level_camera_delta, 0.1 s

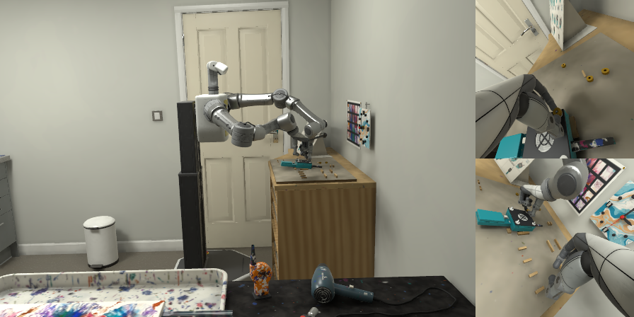R 333 413 2232, 0 100 0, 83 0 56, 6, tips 17 35 122, 18 67 124, 7 47 80, -10 44 71. L 423 494 2515, 0 100 0, 23 0 -97, 2, tips 18 -38 122, 19 -64 123, 7 -49 68, -11 -46 60. Base. Camera 1437, -1 18 98, 100 4 0

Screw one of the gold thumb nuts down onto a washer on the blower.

R501500500500500500499t500500500i500500500m500500500r500500499 L501500502500554499498t499492497i501508497m500501500r500500500 B500500500
